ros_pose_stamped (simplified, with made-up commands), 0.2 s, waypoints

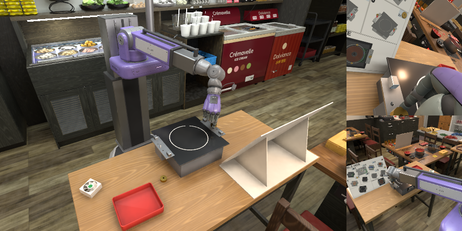R 713 66 113, -1 0 -100, 70 -72 0, 4, tips 15 31 122, 16 67 123, 7 33 76, -8 29 69, -17 30 59. Base. Camera 1265 -534 668, -70 47 -54, 56 83 0
pose: {position: {x: 0.7135, y: 0.0664, z: 0.1128}, orientation: {x: -0.927, y: -0.375, z: 0.006, w: 0.000}}
gripper: {position: 0.0036}
thumb: {thumb_x: 0.0151, thumb_y: 0.0310, thumb_z: 0.1216}
index: {index_x: 0.0156, index_y: 0.0666, index_z: 0.1228}
middle: {middle_x: 0.0065, middle_y: 0.0325, middle_z: 0.0761}
ring: {ring_x: -0.0081, ring_y: 0.0286, ring_z: 0.0688}
little: {little_x: -0.0166, little_y: 0.0300, little_z: 0.0591}
base: {forward: 0.0000, left: 0.0000, turn_left: 0.000}

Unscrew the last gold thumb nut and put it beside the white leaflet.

pose: {position: {x: 0.7131, y: 0.0669, z: 0.1129}, orientation: {x: -0.804, y: -0.595, z: 0.003, w: 0.002}}
gripper: {position: 0.0000}
thumb: {thumb_x: 0.0166, thumb_y: 0.0466, thumb_z: 0.1159}
index: {index_x: 0.0181, index_y: 0.0491, index_z: 0.1188}
middle: {middle_x: 0.0065, middle_y: 0.0315, middle_z: 0.0721}
ring: {ring_x: -0.0081, ring_y: 0.0286, ring_z: 0.0648}
little: {little_x: -0.0166, little_y: 0.0310, little_z: 0.0571}
